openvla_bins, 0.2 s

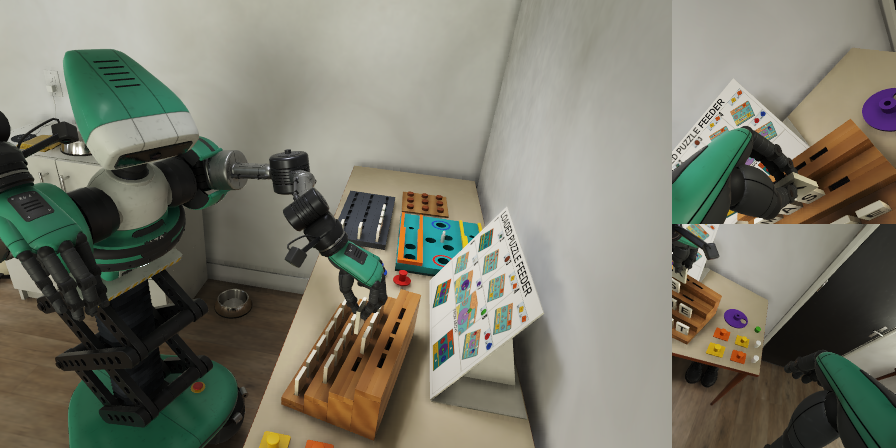R -353 81 607, -7 87 49, 86 30 -42, 96, tips 15 -12 123, 21 106 124, 4 106 125, -13 107 122, -28 104 102. L 48 161 862, 3 84 55, -95 -15 27, 3, tips 15 -37 124, 24 -54 126, 6 -56 126, -10 -42 56, -22 -41 51. Base. Camera 755, 7 -87 -48

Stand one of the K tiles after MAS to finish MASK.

128 128 128 128 128 128 255 128 128 128 128 128 128 128 128 128 128 128 128 128 128 128 126 155 125 127 129 129 0 128 128 128 128 128 128 128 128 128 128 128 128 128 128 128 128 128 128
